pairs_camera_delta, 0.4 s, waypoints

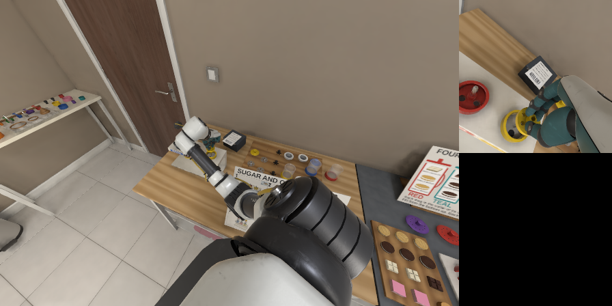R -100 -34 781, 0 68 73, 37 -68 63, 5, tips 15 37 124, 23 56 125, 6 57 125, -10 43 55, -22 42 51. Base. Head -49 47. Camera 757, 0 -68 -73

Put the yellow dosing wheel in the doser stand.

position x=+0 y=+23 z=+24 grip=-5 thumb thumb_x=+1 thumb_y=+9 thumb_z=-3 index index_x=-1 index_y=-6 index_z=-2 middle middle_x=+0 middle_y=-3 middle_z=-1 ring ring_x=+0 ring_y=-1 ring_z=+0 little little_x=+1 little_y=-1 little_z=+0 | base forward=+0 left=+0 turn_left=+0.0
